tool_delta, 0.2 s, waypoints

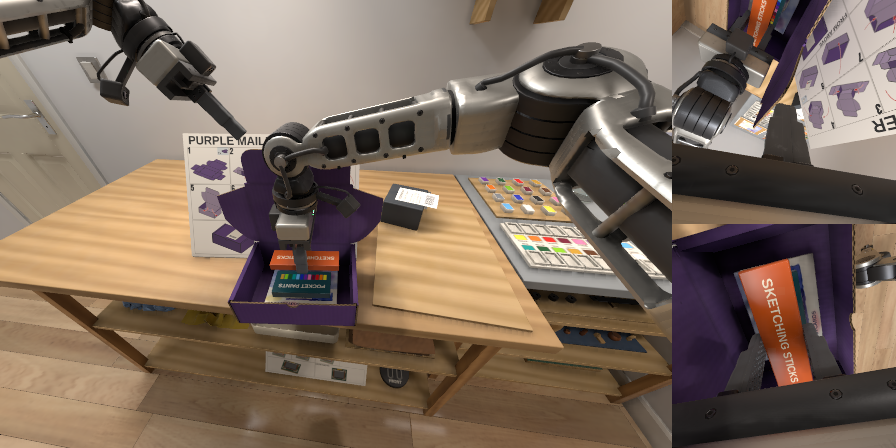R -62 319 302, 0 100 -1, -3 -1 -100, 39. L -166 109 392, 62 79 -3, -18 17 97, 0. Base. Head -8 38. Camera 425, 0 62 79, 100 0 0

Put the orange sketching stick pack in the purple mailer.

R488499501500500500497 L500500500 B500500500 E501500
